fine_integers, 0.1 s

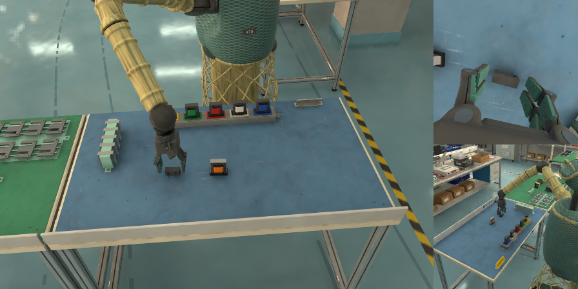R 767 -413 48, 0 0 -100, -16 -99 0, 74. Base. Camera 1687 -350 1027, -71 8 -70, 15 99 -4
76679,-41255,4756,31292,-2509,50,7356,0,0,0

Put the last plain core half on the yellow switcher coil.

76641,-41202,3337,31292,-2507,60,7355,9,1,3
